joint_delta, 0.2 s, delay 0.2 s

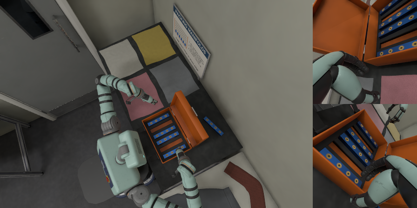R joints 101 77 -38 122 142 -97 20, 454 -134 120, 13 -11 -99, 13 99 -10, 41, tips 13 12 105, 18 66 105, 3 66 105. L joints 49 100 17 129 139 -95 37, 437 258 137, 13 12 -98, -69 73 -1, 43, tips 12 -11 104, 18 -67 105, 4 -67 105. Torso joints 77. Base. Camera 359 -184 1319, 9 33 -94, 90 -44 -7

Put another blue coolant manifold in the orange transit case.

R433570530434519518445502t500499500i500501500m500501500 L501501498500500501499501t500500500i500500500m500500500
